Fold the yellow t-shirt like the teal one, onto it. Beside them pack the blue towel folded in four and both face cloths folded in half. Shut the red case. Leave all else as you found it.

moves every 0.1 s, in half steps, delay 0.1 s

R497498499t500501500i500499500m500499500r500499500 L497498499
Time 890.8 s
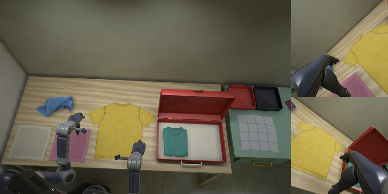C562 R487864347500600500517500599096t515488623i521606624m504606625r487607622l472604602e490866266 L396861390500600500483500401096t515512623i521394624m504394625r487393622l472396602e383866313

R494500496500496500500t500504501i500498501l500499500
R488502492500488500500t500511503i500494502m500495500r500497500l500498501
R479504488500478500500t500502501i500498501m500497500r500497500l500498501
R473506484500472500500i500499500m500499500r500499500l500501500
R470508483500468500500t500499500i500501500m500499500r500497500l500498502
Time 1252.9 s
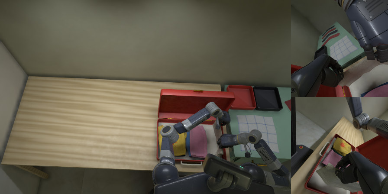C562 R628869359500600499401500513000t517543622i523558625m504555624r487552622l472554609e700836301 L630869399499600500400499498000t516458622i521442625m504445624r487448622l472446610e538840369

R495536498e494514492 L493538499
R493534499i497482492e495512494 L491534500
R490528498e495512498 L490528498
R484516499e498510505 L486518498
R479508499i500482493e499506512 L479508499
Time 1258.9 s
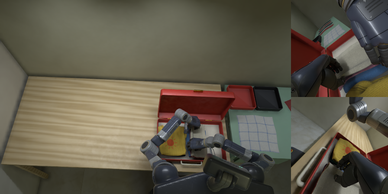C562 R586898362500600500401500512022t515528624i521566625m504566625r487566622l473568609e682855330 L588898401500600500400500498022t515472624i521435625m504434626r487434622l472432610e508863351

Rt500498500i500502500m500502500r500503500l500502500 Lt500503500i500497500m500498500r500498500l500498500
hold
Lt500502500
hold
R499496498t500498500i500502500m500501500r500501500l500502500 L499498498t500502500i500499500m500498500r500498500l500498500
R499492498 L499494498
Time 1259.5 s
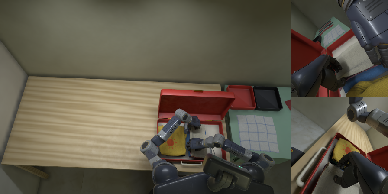C562 R586898362500600500401500512027t514526624i521568625m504568625r487569622l473570609e682855330 L588898401500600500400500498028t515475624i521431625m504432626r487431622l472429610e508863351

R499490498t501497500i500503500m500503500r500502500l500503500 L499488498t500503500i500497500m500497500r500497500l500497500
R499486498r500502500 L499484498i500498500
R499482498t500497500i500502500m500503500r500503500l500502500 L499480498t500502500i500498500m500498500r500498500
R501476497t500498500e503488512 L499476498
R499470498t500498500i500502500r500502500l500502500e503484516 L499470498t500502500i500498500m500498500r500498500l500498500
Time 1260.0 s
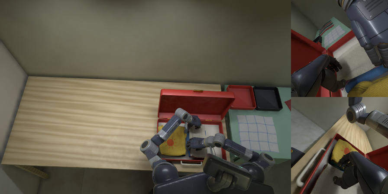C562 R586895362500600500401500512034t515523624i521571625m504572626r487572622l473574609e682854331 L588895401500600500400500498034t515478624i521429625m504429626r487428622l472426610e508862352

R499464498m500501500 L499464498
R499460498t500498500i500502500m500502500r500502500l500502500 L499458498t501502500i500498500m500498500r500498500l500498500
R499458498 L501456497e496478520
R498454496 L501454497t500501500
R498454496 L499454498
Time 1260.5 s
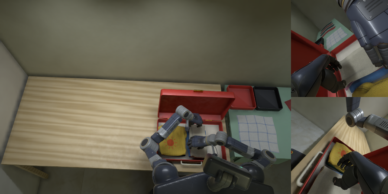C562 R586885362500600500401500512039t515520624i521574626m504574626r487575622l473576610e683850335 L589885401500600500400500498039t515480624i521426625m503426626r487425622l472424610e508858356

R499458498 L499456498
R499464498 L499462498
R499470498 L499470498
R499480498 L499480498
R499488498 L499488498
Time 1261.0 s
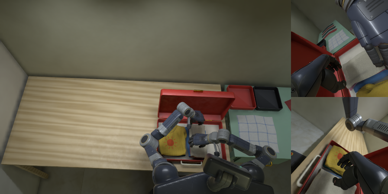C562 R586874362500600500401500512040t515520624i521574626m504575626r487575622l473576609e683846340 L589874401500600500400500498039t515480624i521426625m503426626r487425622l472424610e508854360

hold
L498498496
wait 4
L497500499
hold
hold
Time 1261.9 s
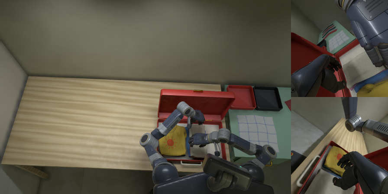C562 R586873362500600500401500512040t515520624i521574626m504575626r487575622l473576609e683845341 L588873401500600500400500498039t515480624i521426625m503426626r487425622l472424610e508853360

hold
B496500500
B483501500
B467502500
L498494486 B456502501
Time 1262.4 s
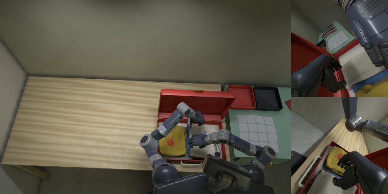C562 R586874359500600499401500512040t515520624i521574626m504575626r487575622l472576609e682845338 L588874398500600499400500498039t515480624i521426625m503426626r487425622l472424610e507853357

B454502501
B460502500
B474502500
B490501500
hold
